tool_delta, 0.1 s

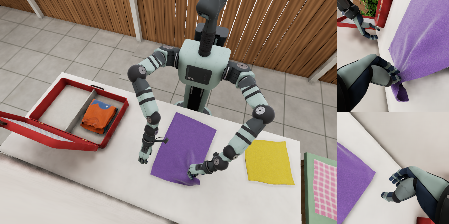R -116 983 253, 1 100 0, -45 0 -89, 36, tips 13 15 105, 18 64 105, 3 64 106, -10 64 102. L 133 1015 167, -11 94 -32, 98 5 -19, 1, tips 12 -28 105, 18 -41 105, 3 -42 105, -11 -40 103. Base. Camera 1082, 0 87 48, 100 0 0

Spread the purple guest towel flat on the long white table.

R500500500500500500499t500500500i500500500m499500500r500500500 L500500480500497500499t503477491i498514493m501506497r500502499 B500500500
